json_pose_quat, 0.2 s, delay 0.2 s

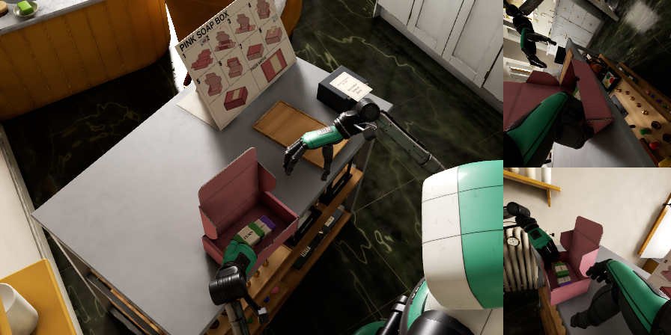R 508 -191 882, -7 50 -86, 79 56 26, 82, tips 15 -1 125, 21 96 126, 4 95 125, -12 95 121, -28 95 107. L 530 98 787, 48 0 -88, 0 100 0, 3, tips 13 -37 123, 24 -54 124, 5 -56 125, -13 -59 121, -28 -88 110. Base. Camera 172 475 1904, 36 -47 -81, -80 -60 -1
{"right": {"position": [0.508, -0.191, 0.882], "rotation": [0.145, -0.416, -0.870, -0.220], "gripper": 0.082, "thumb": [0.015, -0.001, 0.125], "index": [0.021, 0.096, 0.126], "middle": [0.004, 0.095, 0.125], "ring": [-0.012, 0.095, 0.121], "little": [-0.028, 0.095, 0.107]}, "left": {"position": [0.530, 0.098, 0.787], "rotation": [0.250, 0.000, 0.968, 0.002], "gripper": 0.003, "thumb": [0.013, -0.037, 0.123], "index": [0.024, -0.054, 0.124], "middle": [0.005, -0.056, 0.125], "ring": [-0.013, -0.059, 0.121], "little": [-0.028, -0.088, 0.110]}, "base": [0.000, 0.000, 0.000]}

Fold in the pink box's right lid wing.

{"right": {"position": [0.489, -0.194, 0.851], "rotation": [0.010, -0.201, -0.961, -0.189], "gripper": 0.096, "thumb": [0.015, -0.012, 0.123], "index": [0.021, 0.106, 0.125], "middle": [0.004, 0.106, 0.125], "ring": [-0.012, 0.107, 0.121], "little": [-0.028, 0.103, 0.103]}, "left": {"position": [0.530, 0.100, 0.766], "rotation": [0.237, 0.004, 0.971, 0.007], "gripper": 0.000, "thumb": [0.020, -0.071, 0.105], "index": [0.020, -0.039, 0.117], "middle": [0.005, -0.046, 0.120], "ring": [-0.012, -0.055, 0.120], "little": [-0.028, -0.089, 0.110]}}
